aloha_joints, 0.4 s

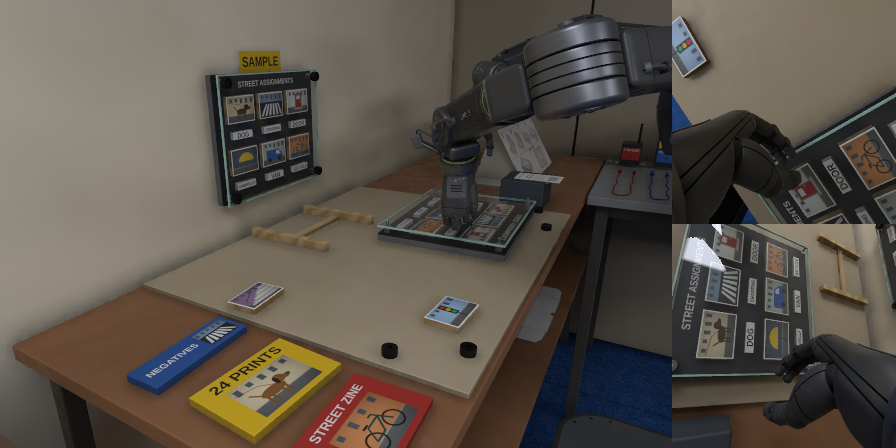R joints 104 41 -115 103 95 -60 4, 488 -154 142, -23 -35 -91, 53 73 -42, 31, tips 13 18 104, 20 61 105, 5 61 105, -9 34 55, -18 33 50. L joints 90 68 -109 118 91 -61 149, 429 207 100, 13 -79 -60, 15 -59 80, 14, tips 13 -26 104, 20 -52 105, 6 -53 106, -8 -34 55, -18 -33 50. Torso joints 722. Base. Camera 133 1096 394, 51 -79 -32, -84 -54 -2
[1.577, 1.187, -1.905, 2.065, 1.593, -1.059, 2.599, 0.17, 0.013, -0.026, 0.104, 0.020, -0.052, 0.105, 0.006, -0.053, 0.106, -0.008, -0.034, 0.055, -0.018, -0.033, 0.050, 1.813, 0.724, -2.011, 1.797, 1.657, -1.050, 0.076, 0.38, 0.013, 0.018, 0.104, 0.020, 0.061, 0.105, 0.005, 0.061, 0.105, -0.009, 0.034, 0.055, -0.018, 0.033, 0.050, 0.722, 0.000, 0.000, 0.000]

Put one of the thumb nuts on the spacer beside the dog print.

[1.576, 1.187, -1.906, 2.064, 1.592, -1.058, 2.599, 0.17, 0.013, -0.026, 0.104, 0.020, -0.052, 0.105, 0.006, -0.053, 0.106, -0.009, -0.034, 0.055, -0.018, -0.033, 0.050, 1.734, 0.859, -1.933, 1.911, 1.778, -1.018, -0.606, 0.38, 0.013, 0.018, 0.104, 0.020, 0.061, 0.105, 0.005, 0.060, 0.105, -0.009, 0.033, 0.055, -0.018, 0.033, 0.050, 0.722, 0.000, 0.000, 0.000]
